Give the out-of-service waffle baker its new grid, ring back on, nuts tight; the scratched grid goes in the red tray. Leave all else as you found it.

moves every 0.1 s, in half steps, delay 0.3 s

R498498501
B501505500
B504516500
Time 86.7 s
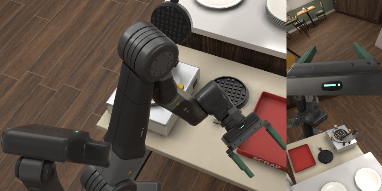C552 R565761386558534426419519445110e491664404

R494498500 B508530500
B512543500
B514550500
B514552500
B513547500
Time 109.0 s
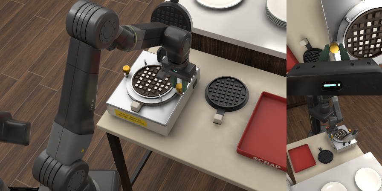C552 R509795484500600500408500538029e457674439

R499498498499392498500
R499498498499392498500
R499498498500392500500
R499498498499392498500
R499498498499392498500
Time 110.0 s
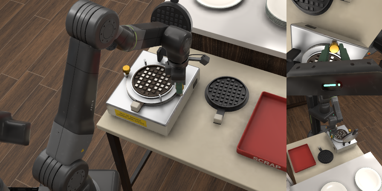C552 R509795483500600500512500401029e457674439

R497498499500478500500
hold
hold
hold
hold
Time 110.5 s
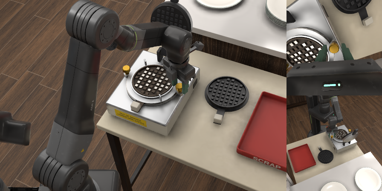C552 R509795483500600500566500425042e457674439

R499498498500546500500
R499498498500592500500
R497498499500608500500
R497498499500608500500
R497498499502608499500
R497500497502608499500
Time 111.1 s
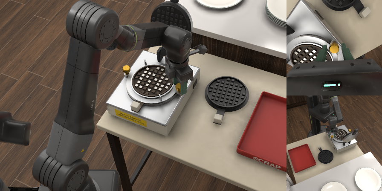C552 R509795483500600500526500403042e457674439

R497498497500608500500
R499498498500608500500
R498498501500608500500
R497498499500608500500
R497498499500608500500
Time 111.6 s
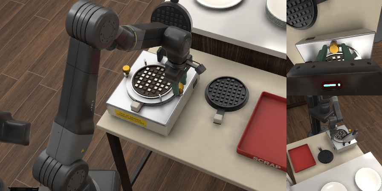C552 R509795483500600500430500429042e457674439

R499498498500608500500
R499498498500608500500
R497498499500608500500
R497498499500608500500
R497498499500608500500
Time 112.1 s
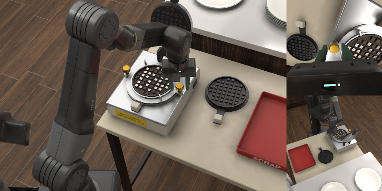C552 R509795483500600500403500525042e457674439

R497498499502608499500
R497498499502608499500
R499498496500608500500
R499498498500608500500
R497500499500608500500
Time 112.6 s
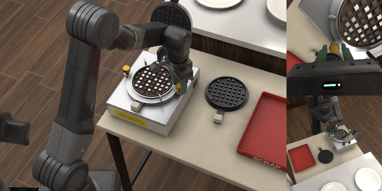C552 R509795484500600500472500596042e457674439

R497498499500608500500
R497498499502608499500
R497498499502608499500
R497498499500608500500
R499498498500608500473
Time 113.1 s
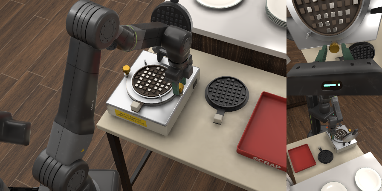C552 R509795484500600500569500572042e457674439

R499498498500608500500
R497498499500600500500
R497498499499562498500
hold
hold
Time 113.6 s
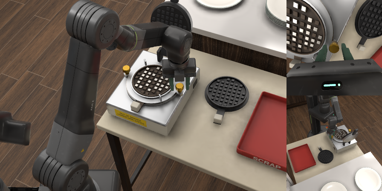C552 R509795483500600500599500487039e457674439

R499498498499500498490
R499498498499500498490
R499498498499492498490
R499498498500454500500
R499498498500412500500
R499498498499396498500
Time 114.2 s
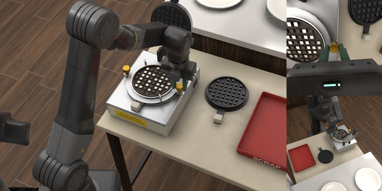C552 R509795483500600500592500461029e457674439

R497498499500392500500
R497498499500392500500
R497498499500392500500
R497498499500392500500
R497498499500392500500
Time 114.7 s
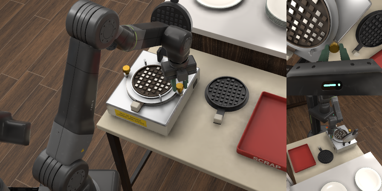C552 R509795483500600500589500545029e457674439

R497498499500392500500
R497498499500392500500
R497498499500392500500
R497498499500392500500
R497498499500392500500
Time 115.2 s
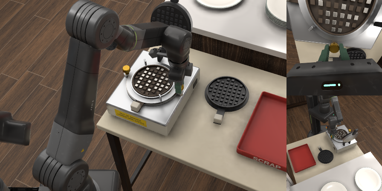C552 R509795483500600500507500600029e457674439

R497498499500390500500
R497498497500390500500
R499498496500392500500
R499498496500392500500
R497498499500392500500
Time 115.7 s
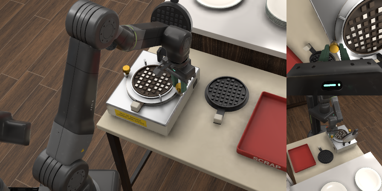C552 R509795484500600500417500556029e457674439

R497498499500392500500
R499498498500392500500
R499498498499392498500
R499498498499392498500
R499498498500392500500
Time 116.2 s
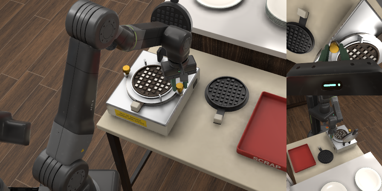C552 R509795484500600500406500466029e457674439

R499498498500392500500
R499498498499392498500
R499498498499392498513
R499498498499392498500
R499498498500398500500
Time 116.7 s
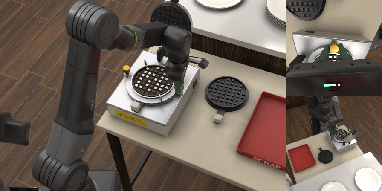C552 R509795484500600500481500402029e457674439

R499498498500438500500
R497498499499480498500
hold
hold
hold
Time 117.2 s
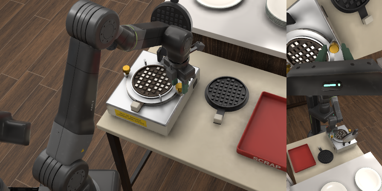C552 R509795483500600500564500423042e457674439

hold
R499498498500546500500
R499498498500592500500
R497500499500606500500
R497500497502608499500
R497498497502608499500
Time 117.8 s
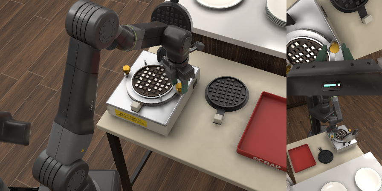C552 R509795484500600500545500411042e457674439

R497496499500608500500
R497498499500608500500
R499500498500608500500
R499498498500608500500
R497498499500608500500
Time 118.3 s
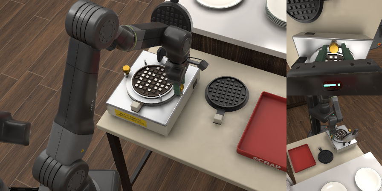C552 R509795483500600500446500416042e457674439

R497498499500608500500
R497498499500608500500
R497498499500608500500
R497498499500608500500
R499498498500608500500
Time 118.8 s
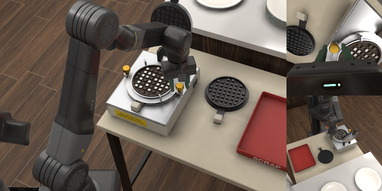C552 R509795483500600500400500504042e457674439

R499498498502608499500
R497498499502608499500
R497498499500608500500
R497498499500608500500
R497498499500608500500
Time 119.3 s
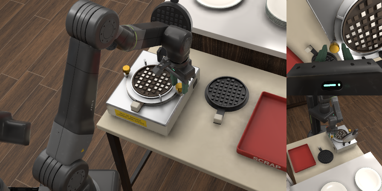C552 R509795483500600500453500588042e457674439

R497498499500608500500
R499498498500608500500
R499498498502608499500
R497498499502608499500
R497498499500608500500
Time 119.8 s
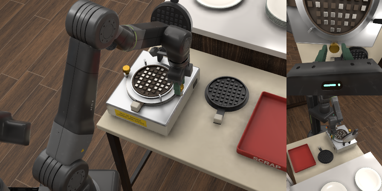C552 R509795483500600500543500590042e457674439

R497498499500608500473
R497498499500608500500
R497498499500600500500
R499498498499562498500
hold
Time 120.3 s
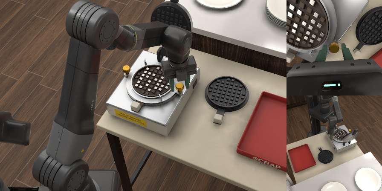C552 R509795483500600500600500498042e457674439

hold
R499500498500500500490
R499500498500500500490
R497500499499492498490
R497500499499454498500
R499500498500414500500
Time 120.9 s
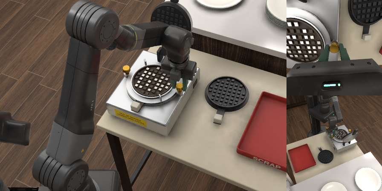C552 R509795484500600500592500461029e457674439

R499500498500394500500
R499500498499390498500
R499500498500392500500
R499500498500392500500
R499500498500392500500
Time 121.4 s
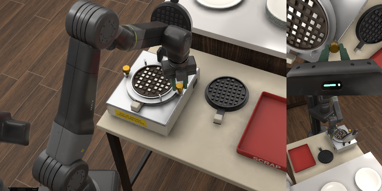C552 R509795484500600500594500535029e457674439

R499500498500392500500
R499500498500392500500
R499500498500392500500
R499500498500390500500
R499500498500390500500
